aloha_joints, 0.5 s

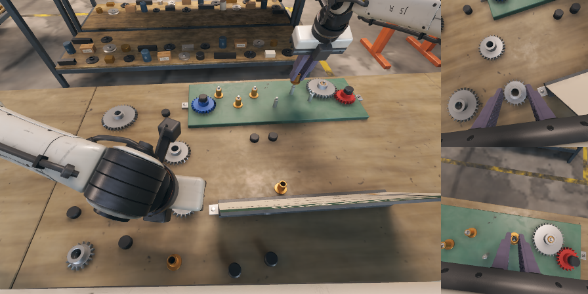R joints 96 27 -107 55 -86 63 26, 697 -243 907, 34 2 -94, 5 -100 -1, 17. L joints 87 29 -103 139 58 -88 -75, 333 81 864, 34 -4 -94, -12 -99 0, 54. Torso joints 344. Base. Camera 143 -1 1303, 59 -1 -81, -1 -100 0
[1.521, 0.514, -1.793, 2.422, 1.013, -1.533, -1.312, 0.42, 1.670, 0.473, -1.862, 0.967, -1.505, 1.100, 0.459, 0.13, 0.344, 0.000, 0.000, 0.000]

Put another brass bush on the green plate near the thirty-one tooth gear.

[1.497, 0.514, -1.817, 2.405, 0.981, -1.516, -1.317, 0.42, 1.618, 0.458, -1.876, 0.952, -1.531, 1.051, 0.471, 0.00, 0.344, 0.000, 0.000, 0.000]
